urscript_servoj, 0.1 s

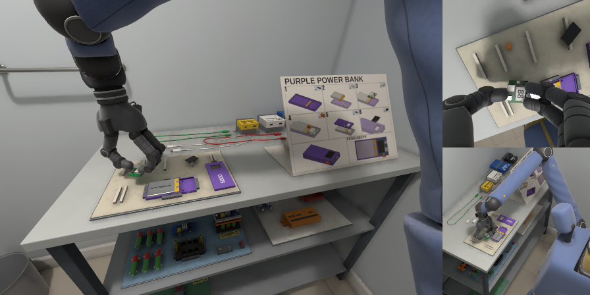R joints 149 7 -117 112 -53 49 -51, 556 105 51, -2 -6 -100, -40 -92 6, 27, tips 0 -25 159, 15 24 161, -15 24 160. Torso joints 290. Base. Head -14 28. Camera 142 -24 313, 86 -21 -47, -24 -97 0
servoj([2.6004, 0.1198, -2.0449, 1.9634, -0.9163, 0.8538, -0.8829])
rq_move(211)
set_thumb([0.000, -0.025, 0.159])
set_index([0.015, 0.024, 0.161])
set_middle([-0.015, 0.024, 0.160])
set_torso([0.290])
set_base([0.000, 0.000, 0.0000])
set_head([-0.2442, 0.4876])

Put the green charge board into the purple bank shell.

servoj([2.5615, 0.1773, -1.9990, 1.9910, -0.9912, 0.8510, -0.5121])
rq_move(235)
set_thumb([0.000, -0.020, 0.157])
set_index([0.015, 0.019, 0.158])
set_middle([-0.015, 0.020, 0.159])
